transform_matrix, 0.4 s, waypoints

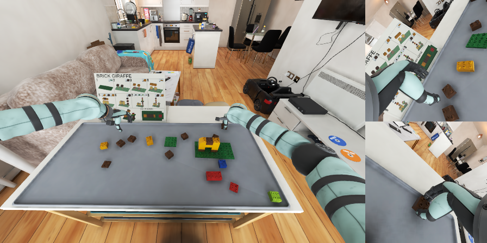R 717 -255 25, 0 0 -100, 97 -23 0, 27, tips 13 22 104, 18 60 105, 3 61 105. L 623 282 123, 0 0 -100, -93 37 0, 55, tips 12 -5 104, 18 -73 106, 3 -74 105. Base. Head 0 31. Camera 189 0 553, 73 0 -68, 0 -100 0
right matrix: 0.234 0.972 0.001 0.717 0.972 -0.234 0.004 -0.255 0.005 0.000 -1.000 0.025; gripper: 0.027; thumb: 0.013 0.022 0.104; index: 0.018 0.060 0.105; middle: 0.003 0.061 0.105
left matrix: -0.366 -0.931 0.001 0.623 -0.931 0.366 -0.001 0.282 0.001 -0.002 -1.000 0.123; gripper: 0.055; thumb: 0.012 -0.005 0.104; index: 0.018 -0.073 0.106; middle: 0.003 -0.074 0.105
base: 0.000 0.000 0.000
head: -0.002 0.549

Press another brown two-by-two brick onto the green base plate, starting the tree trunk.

right matrix: 0.233 0.972 0.000 0.717 0.972 -0.233 0.001 -0.255 0.001 0.000 -1.000 0.030; gripper: 0.012; thumb: 0.014 0.025 0.103; index: 0.018 0.057 0.105; middle: 0.003 0.060 0.105
left matrix: -0.357 -0.934 0.002 0.623 -0.934 0.357 0.000 0.283 -0.001 -0.002 -1.000 0.123; thumb: 0.012 -0.006 0.104; index: 0.017 -0.073 0.105
base: 0.000 0.000 0.001
